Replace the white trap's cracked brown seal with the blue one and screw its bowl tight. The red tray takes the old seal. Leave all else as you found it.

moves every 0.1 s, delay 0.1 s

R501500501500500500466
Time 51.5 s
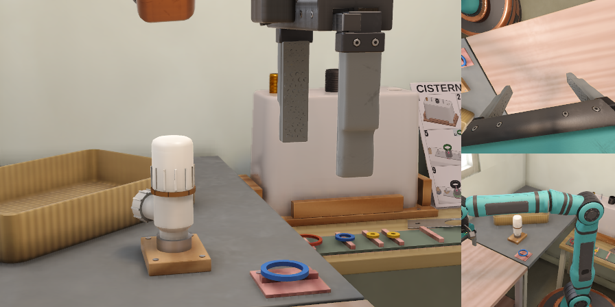C511 R515522364500600500522500402110

R500501504500503500500
R498501510500507500500
R494502523500515500500
R490502537500524500500
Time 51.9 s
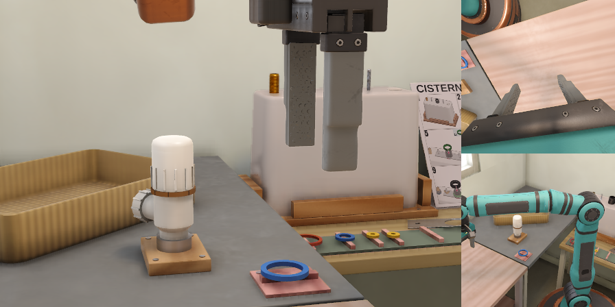C511 R515522365500600500517500402076

R486502551500532500500
R483503560500538500500
R481504565500541500500
R481504567500542501500
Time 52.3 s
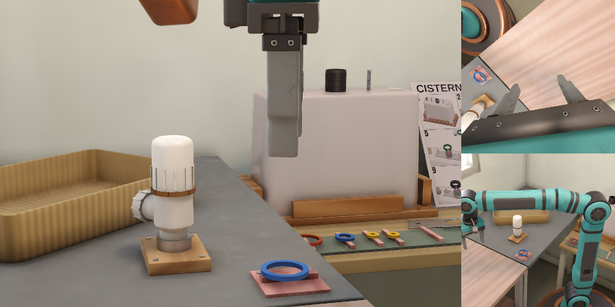C511 R510523381501600500482500402076

R481504568501542501500
R480504568501542500500
R480504568501542500500
R480504568501542500500
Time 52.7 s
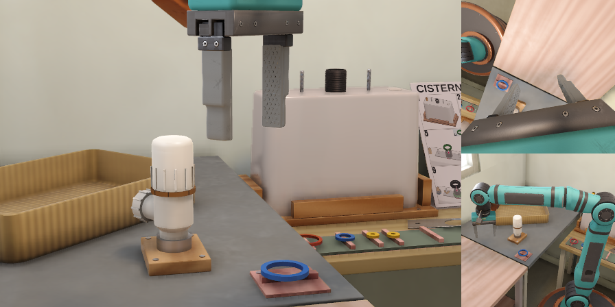C511 R503524402500600499439500421076

R480504568501542500500
R480504568501542500500
R480505568501542500500
R480504569501542501500
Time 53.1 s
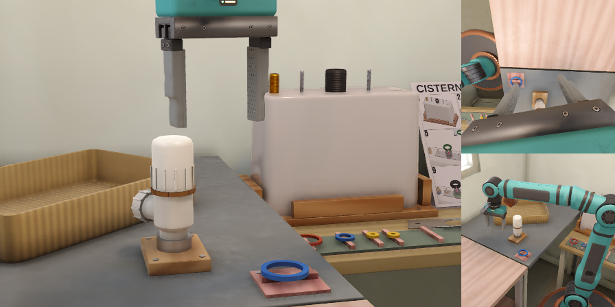C511 R496526424501600499409500458076

R480504569501542501500
R480504568501542500500
R480505568501542500500
R480506568501542500500
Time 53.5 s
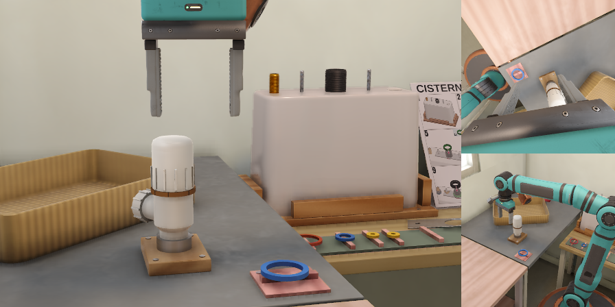C511 R490527446500600499400500504076

R481509565501541500500
R482512561501540500500
R486514549501534500500
R490515534501525500500
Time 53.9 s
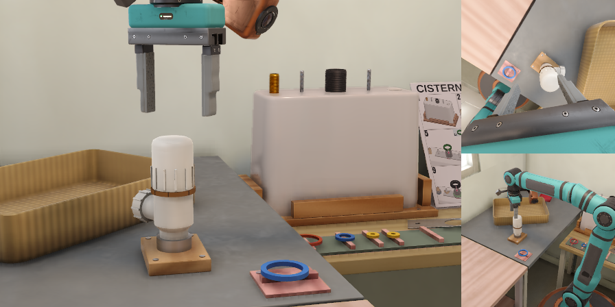C511 R483529467500600499412501548076

R495513518501516500500
hold
R500504503
hold
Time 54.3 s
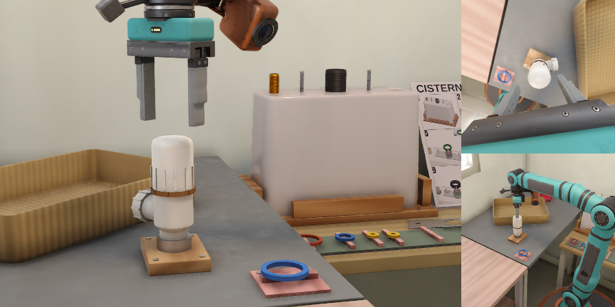C511 R481533473500600500423500564076

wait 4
R502501500
hold
hold
hold
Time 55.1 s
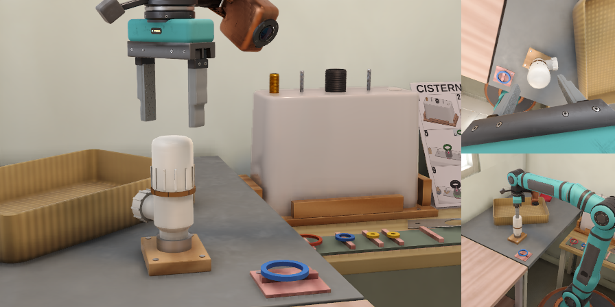C511 R481533473500600500423500564076

R501501500
R501506501
R501512502
R501524502
R501534501
R501539501
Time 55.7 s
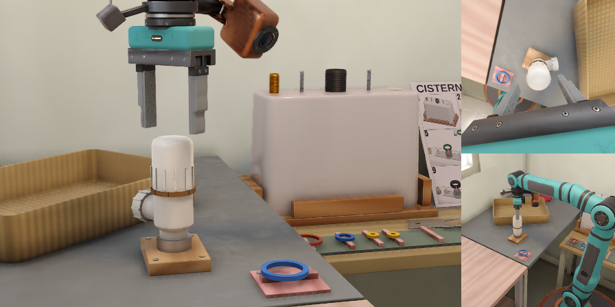C511 R481536474500600500423500564076

R501537500
R501528500
R501519500
R501510500
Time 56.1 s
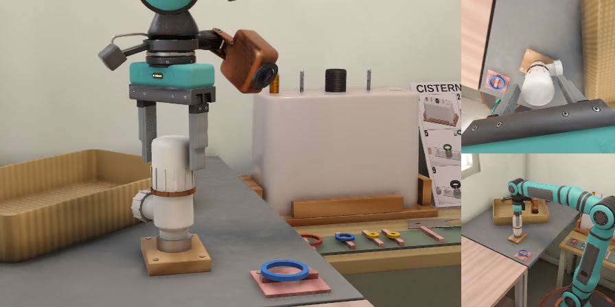C511 R481548474500600500423500564076

hold
R501502500
R501501500500500500469
hold
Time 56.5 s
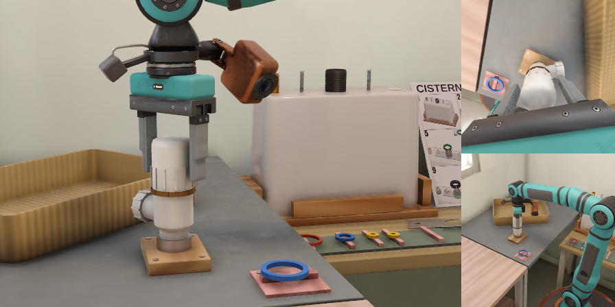C511 R481551474500600500423500564076

hold
hold
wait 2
R501501500500495500500
R501501500500489500500
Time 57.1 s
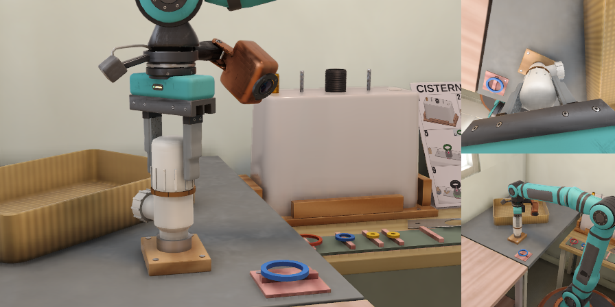C511 R481551474500600500423500564055

R501501500500477500500
R501500500500466500500
R501500500500451500500
R501500500500439500500
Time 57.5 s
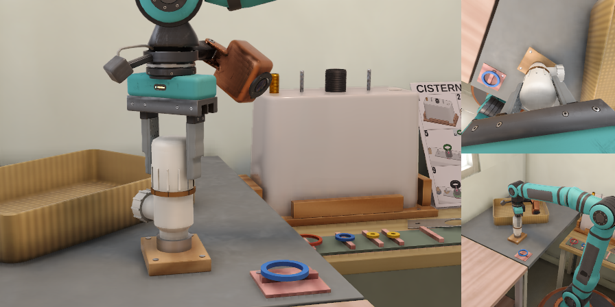C511 R481551474500600500412500547055

R501500500500431500500
R502500500500428500500
R502500500500427500500
R502500500500427500506
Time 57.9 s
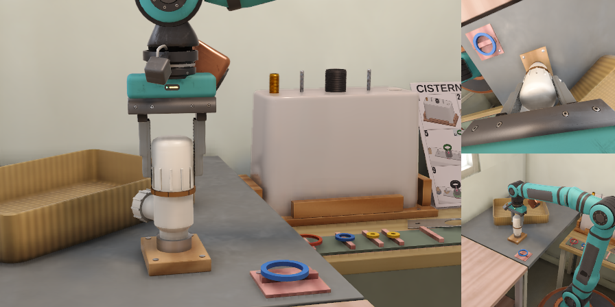C511 R481551474500600500403500477055

R502500500500427500500
R502500500500427500500
R502500500500427500500
R502500500500427500500
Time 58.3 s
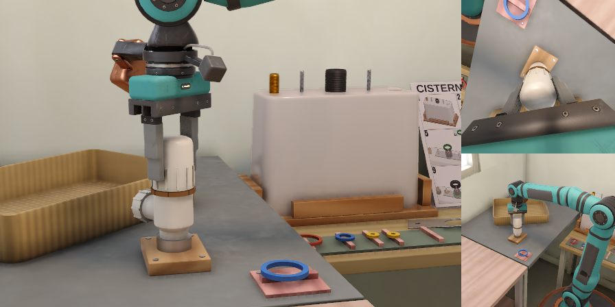C511 R481550474500600500451500413056

R502500500500427500500
R502500500500427500500
R502500500500426500500
R502500500500426500500
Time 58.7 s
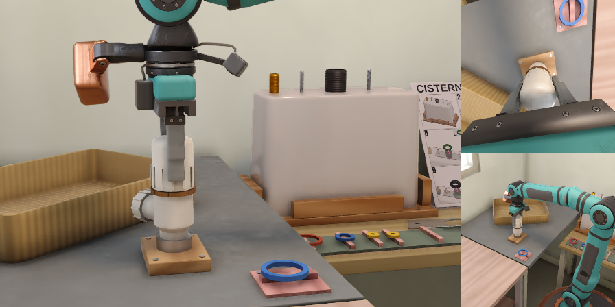C511 R481550474500600500531500405056

R502500500500426500500
R502500500500427500500
R502500501500427500500
R502500501500427500500
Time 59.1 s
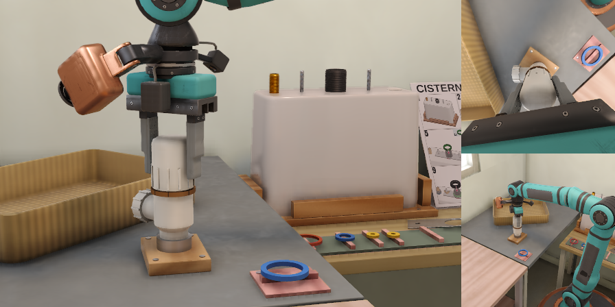C511 R481550474500600500591500459056

R502500501500427500500
R502500501500427500500
R502500500500427500500
R501500500500428500500
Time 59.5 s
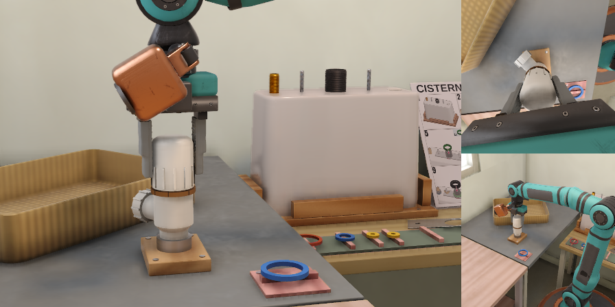C511 R481550474500600500592500540056

R501500500500434500500
R501500500500444500500
R501500501500462500500
hold
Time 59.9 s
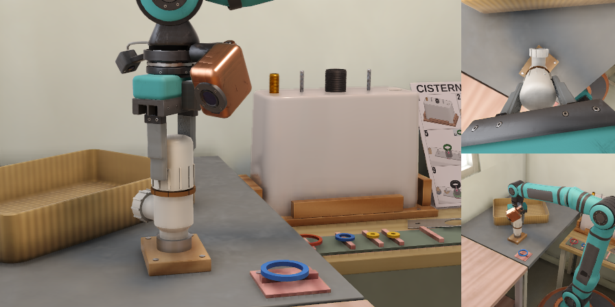C511 R481550474500600500539500592056

hold
hold
hold
hold
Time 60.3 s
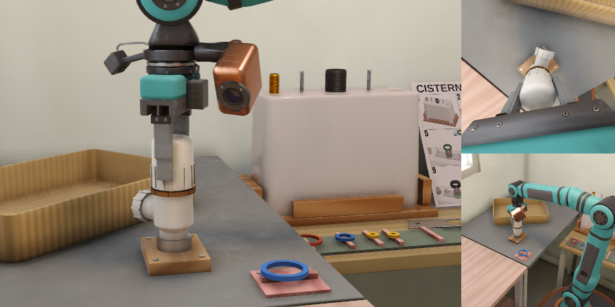C511 R481550474500600500522500597056

R501501500500516500510
R501501500500533500500
R501501500500551500500
R501500500500563500500
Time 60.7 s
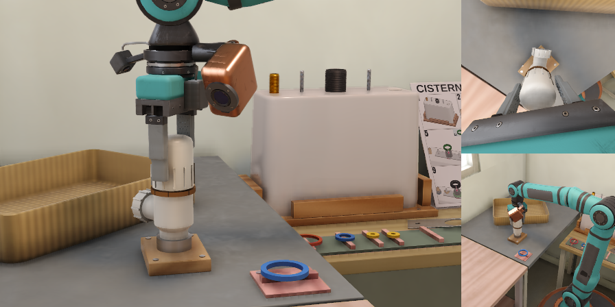C511 R481550474500600500542500591066

R501500500500569500500
R501500500500572500500
R501501500500573500500
R501501500500574500500
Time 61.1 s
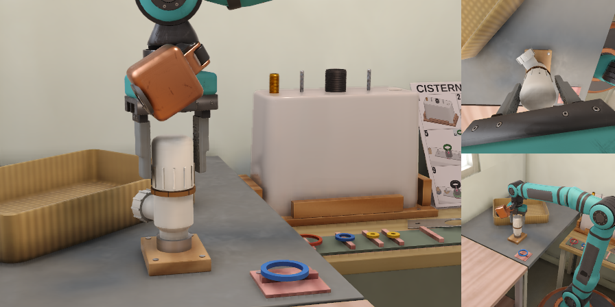C511 R481550474500600500593500536066

R501500500500574500500
R501500500500573501500
R501500500500573501500
R501501500500573501500
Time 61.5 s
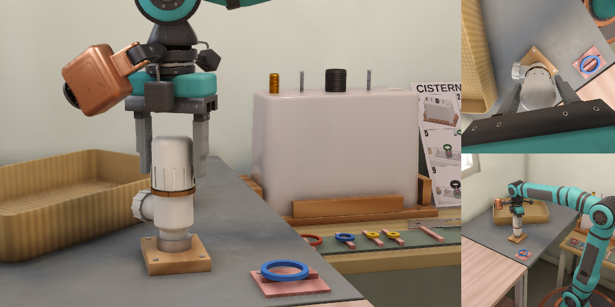C511 R481550474500600500589500455066

R501501500500573500500
R501501500500573500500
R501500500500574500500
R501500500501574500500
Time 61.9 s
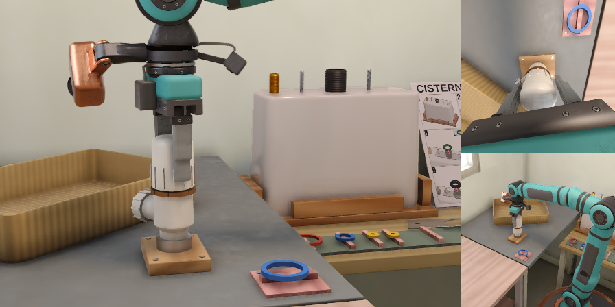C511 R481550474500600499528499404066

R501500500501574500500
R501501500501573500500
R501501500500573500500
R501500500500573500500
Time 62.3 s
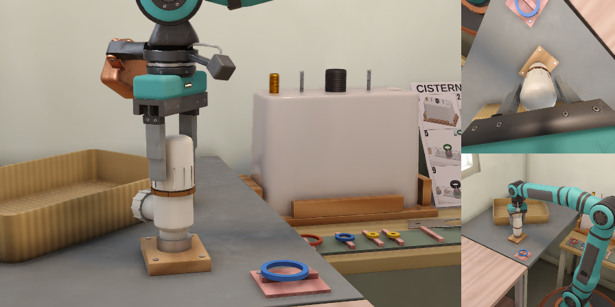C511 R481550474500600500447500415066

R501500500500573500500
R501500500500572500500
R501501500500566500500
R500501500500556500500
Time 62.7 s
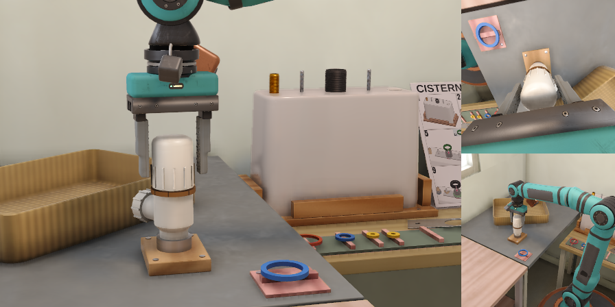C511 R481550474500600500402500481066

R500501500500537499500
R501500500500517499487
R501500500500492500500
R501500500500470500500
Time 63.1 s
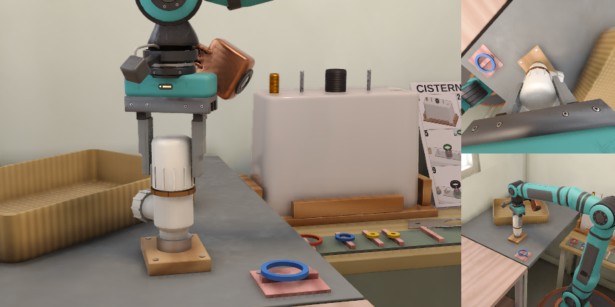C511 R481550474500600500402500520056

R501500500500450500500
R501500500500437500496
R501500500500430500500
R501500500500428500500
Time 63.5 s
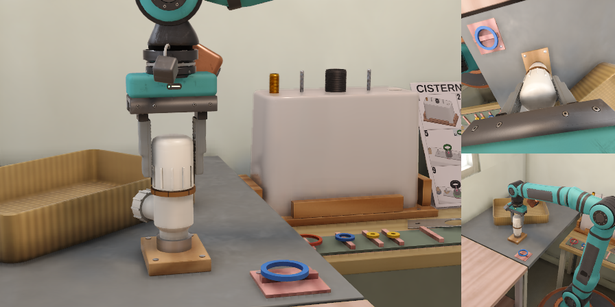C511 R481550474500600500406500467056

R501500500500427500500
R501500500500427500500
R501500500500427500500
R501500500500427500500
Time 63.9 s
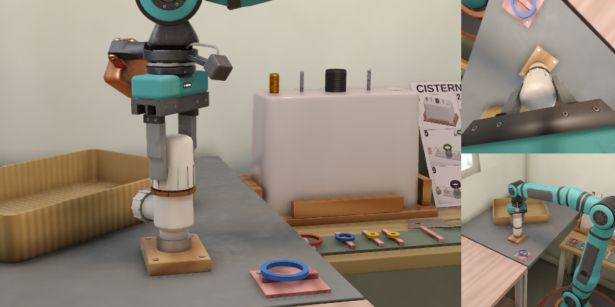C511 R481550474500600500460500408056

R501500500500426500500
R501500500500426500500
R501500500500426500500
R501500500500427500500
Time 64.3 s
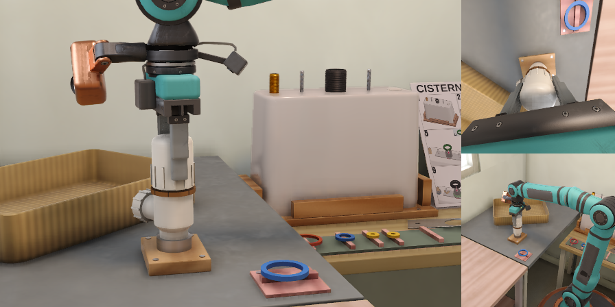C511 R481550474500600500541500409056

R501500500500427500500
R501500500500427500500
R501500500500426500500
R501500500500426500500
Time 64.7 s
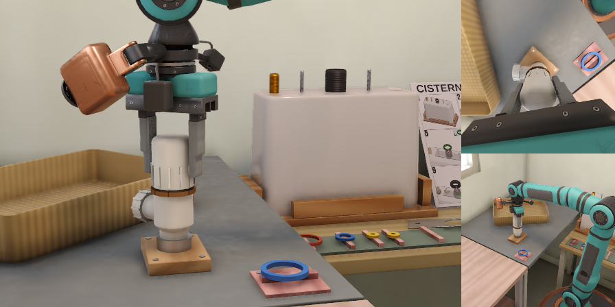C511 R481550474500600500595500469056

R501500500500426500500
R501500500500427500500
R501500500500427500500
R501500500500428500500
